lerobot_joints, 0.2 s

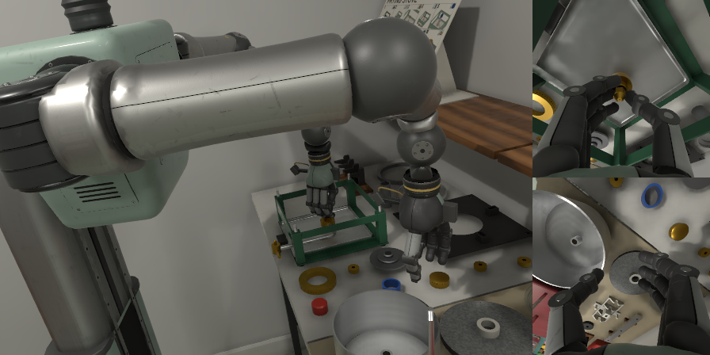R joints 93 5 -111 82 -70 6 115, 525 8 956, -1 -1 -100, 62 79 -2, 49, tips 0 -35 145, 23 32 146, 0 33 146, -23 33 147. L joints 81 75 -114 113 -60 -14 -3, 379 408 878, 1 0 -100, 60 80 0, 12, tips 0 14 144, 23 -9 145, 0 -16 147, -23 -9 145. Torso joints 843. Base. Camera 338 -659 1448, -10 92 -38, 99 3 -17
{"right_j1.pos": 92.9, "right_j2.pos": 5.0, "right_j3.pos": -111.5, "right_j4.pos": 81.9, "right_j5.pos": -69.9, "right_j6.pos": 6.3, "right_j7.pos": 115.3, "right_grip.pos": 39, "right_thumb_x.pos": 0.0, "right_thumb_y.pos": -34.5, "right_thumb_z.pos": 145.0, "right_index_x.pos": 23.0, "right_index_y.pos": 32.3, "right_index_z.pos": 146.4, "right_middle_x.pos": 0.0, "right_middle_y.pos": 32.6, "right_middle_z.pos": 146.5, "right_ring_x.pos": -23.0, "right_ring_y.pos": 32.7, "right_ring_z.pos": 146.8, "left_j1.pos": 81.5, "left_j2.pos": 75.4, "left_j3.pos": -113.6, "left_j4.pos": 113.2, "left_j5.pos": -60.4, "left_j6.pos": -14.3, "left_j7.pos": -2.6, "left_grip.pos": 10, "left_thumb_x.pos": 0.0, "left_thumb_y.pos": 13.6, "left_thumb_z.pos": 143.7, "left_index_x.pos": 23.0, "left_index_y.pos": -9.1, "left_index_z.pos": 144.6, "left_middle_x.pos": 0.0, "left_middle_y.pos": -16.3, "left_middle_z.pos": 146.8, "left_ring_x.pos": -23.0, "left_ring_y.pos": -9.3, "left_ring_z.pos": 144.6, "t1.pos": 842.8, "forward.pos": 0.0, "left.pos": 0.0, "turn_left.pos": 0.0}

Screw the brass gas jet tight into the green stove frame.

{"right_j1.pos": 92.9, "right_j2.pos": 5.0, "right_j3.pos": -111.5, "right_j4.pos": 81.9, "right_j5.pos": -69.9, "right_j6.pos": 6.3, "right_j7.pos": 115.4, "right_grip.pos": 39, "right_thumb_x.pos": 0.0, "right_thumb_y.pos": -35.1, "right_thumb_z.pos": 145.0, "right_index_x.pos": 23.0, "right_index_y.pos": 32.3, "right_index_z.pos": 146.5, "right_middle_x.pos": 0.0, "right_middle_y.pos": 32.9, "right_middle_z.pos": 146.5, "right_ring_x.pos": -23.0, "right_ring_y.pos": 33.0, "right_ring_z.pos": 146.5, "left_j1.pos": 81.6, "left_j2.pos": 75.3, "left_j3.pos": -113.8, "left_j4.pos": 113.3, "left_j5.pos": -60.5, "left_j6.pos": -14.5, "left_j7.pos": -30.7, "left_grip.pos": 0, "left_thumb_x.pos": 0.0, "left_thumb_y.pos": 6.6, "left_thumb_z.pos": 140.7, "left_index_x.pos": 23.0, "left_index_y.pos": -9.6, "left_index_z.pos": 144.6, "left_middle_x.pos": 0.0, "left_middle_y.pos": -7.7, "left_middle_z.pos": 143.9, "left_ring_x.pos": -23.0, "left_ring_y.pos": -9.8, "left_ring_z.pos": 144.5, "t1.pos": 842.8, "forward.pos": 0.0, "left.pos": -0.1, "turn_left.pos": 0.0}
